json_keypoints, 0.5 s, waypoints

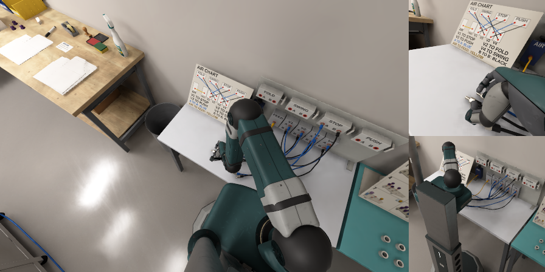R 350 343 881, -11 45 -89, 97 24 0, 13, tips 17 27 106, 18 66 108, 6 43 74. Base. Camera -6 205 1846, 38 22 -90, 50 -86 0
{"arm": {"points": [363.1, 289.3, 987.3, 333.8, 338.9, 880.8, 365.7, 346.9, 880.8], "thumb": [16.9, 27.1, 106.2], "index": [17.7, 66.5, 108.0], "middle": [6.4, 43.3, 74.2]}, "base": [0.0, 0.0, 0.000]}

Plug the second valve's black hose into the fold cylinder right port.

{"arm": {"points": [365.7, 318.0, 958.8, 334.7, 374.6, 856.2, 367.0, 382.4, 856.2], "thumb": [17.0, 27.0, 106.3], "index": [17.8, 66.4, 108.0], "middle": [6.4, 43.3, 73.6]}}
